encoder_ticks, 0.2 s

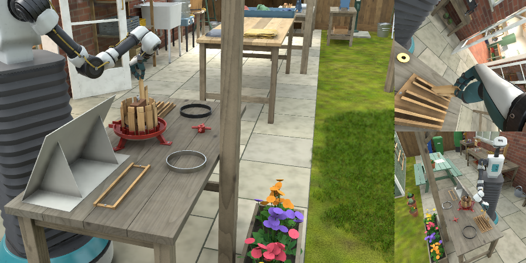R joints 32 0 83 44 -108 -104, 525 -107 965, 32 14 -94, -41 91 0, 2, tips 15 38 125, 24 54 126, 6 55 126, -10 41 58, -22 41 53. Torso joints 461. Base. Camera -606 -1721 1509, 63 67 -40, 72 -69 -1
2417,2042,2996,2543,814,870,2,15,38,125,24,54,126,6,55,126,-10,41,58,-22,41,53,461,0,0,2048

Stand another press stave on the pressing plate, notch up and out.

2363,2082,3110,2573,838,990,1,16,47,122,23,50,124,6,50,124,-10,42,58,-21,41,53,461,0,0,2048
